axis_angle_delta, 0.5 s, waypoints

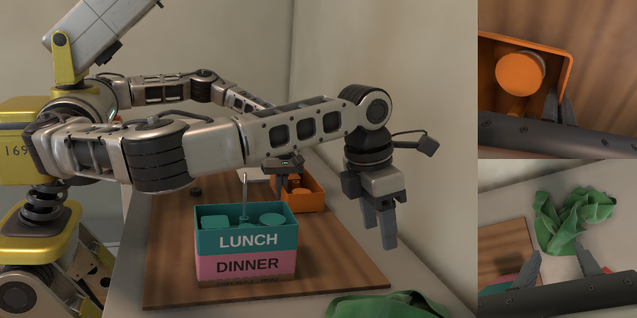R 574 -410 984, 25 0 -97, 0 -100 0, 56. L 545 86 822, 0 0 -100, -100 -1 0, 3. Base. Camera 260 -951 1310, 15 93 -34, 99 -15 2

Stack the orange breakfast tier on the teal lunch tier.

left position: -3.1 -1.3 7.6; rotation: -0.03 -0.01 -1.00 8.3; gripper: 0.0
base: 0.0 0.0 0.0
